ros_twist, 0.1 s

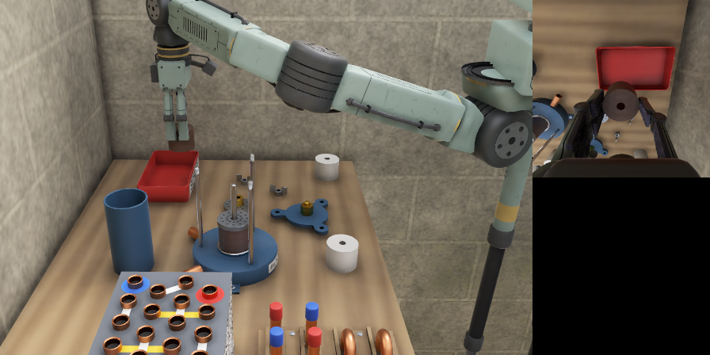R 821 -126 147, -2 0 -100, 4 -100 0, 54. Base. Camera 564 933 568, 6 -89 -45, -100 -7 0

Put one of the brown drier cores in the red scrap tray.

twist: {linear: {x: 0.100, y: -0.176, z: -0.080}, angular: {x: 0.00, y: 0.00, z: 0.02}}
gripper: {position: 0.048}
cmd_vel: {linear: {x: 0.000, y: 0.000}, angular: {z: 0.00}}
